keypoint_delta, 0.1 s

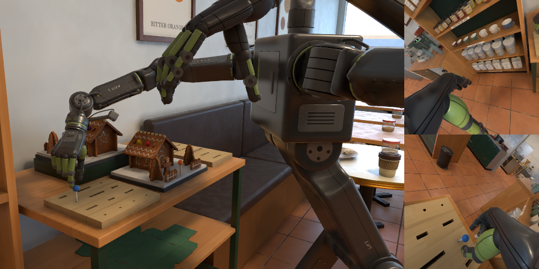R -344 348 920, 0 100 0, -4 0 -100, 23, tips 15 21 125, 15 74 126, 6 43 74, -10 40 66, -21 39 60. L 14 49 466, 0 100 0, 99 0 13, 96, tips 15 12 123, 21 -106 124, 4 -106 125, -13 -107 122, -28 -104 102. Base. Camera 1236, 1 22 97, 100 -2 0

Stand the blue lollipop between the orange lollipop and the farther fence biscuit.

R500505498500500496500500506t500506500i500494500m500500500r500500500l500500499 L500500500500500499500500499 B500500500
